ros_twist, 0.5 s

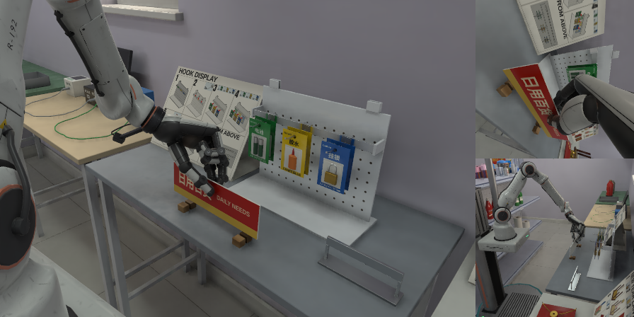R 577 128 106, -10 -64 -76, 99 -13 -2, 0, tips 21 55 176, 33 74 178, 9 75 177, -14 58 83, -30 58 75. Base. Camera -4 -363 542, 73 53 -43, 59 -81 1

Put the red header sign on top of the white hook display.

twist: {linear: {x: 0.088, y: -0.037, z: 0.175}, angular: {x: 0.00, y: 0.00, z: 0.00}}
gripper: {position: 0.000}
thumb: {thumb_x: -0.001, thumb_y: 0.000, thumb_z: 0.002}
index: {index_x: 0.000, index_y: 0.000, index_z: 0.000}
middle: {middle_x: 0.000, middle_y: 0.000, middle_z: 0.000}
ring: {ring_x: 0.000, ring_y: 0.005, ring_z: -0.005}
little: {little_x: -0.002, little_y: 0.004, little_z: -0.005}
cmd_vel: {linear: {x: 0.000, y: 0.000}, angular: {z: 0.000}}
